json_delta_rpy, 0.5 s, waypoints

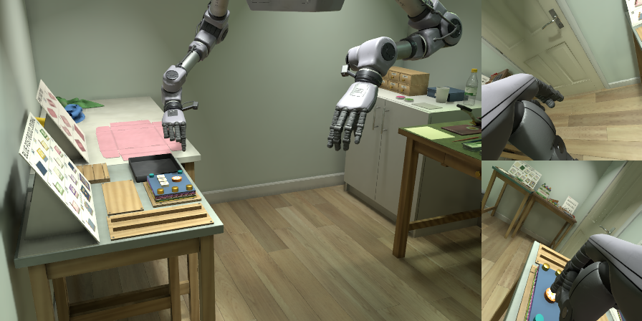R 213 -281 117, 18 29 -94, 63 70 33, 0, tips 22 44 80, 20 47 125, 5 44 75, -11 40 66, -27 37 60. L 217 314 266, 0 0 -100, -100 0 0, 96, tips 15 12 123, 26 -105 124, 5 -106 125, -16 -106 122, -40 -102 103. Base. Camera 1218 812 595, -72 -60 -33, -64 77 0

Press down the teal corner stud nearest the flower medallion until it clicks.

{"right": {"position": {"x": -13.7, "y": 19.9, "z": 64.4}, "rotation": {"roll": 0.2, "pitch": -0.1, "yaw": 0.0}, "thumb": {"thumb_x": 0.8, "thumb_y": 0.6, "thumb_z": 0.7}, "index": {"index_x": -0.1, "index_y": 0.9, "index_z": 0.5}, "middle": {"middle_x": 0.0, "middle_y": 0.0, "middle_z": -0.1}, "ring": {"ring_x": 0.2, "ring_y": 0.0, "ring_z": -0.1}, "little": {"little_x": 0.1, "little_y": -0.2, "little_z": 0.2}}, "left": {"position": {"x": 0.0, "y": 0.2, "z": -0.1}, "rotation": {"roll": 0.1, "pitch": 0.0, "yaw": 0.0}}, "base": {"forward": 0.0, "left": 0.1, "turn_left": 0.0}}
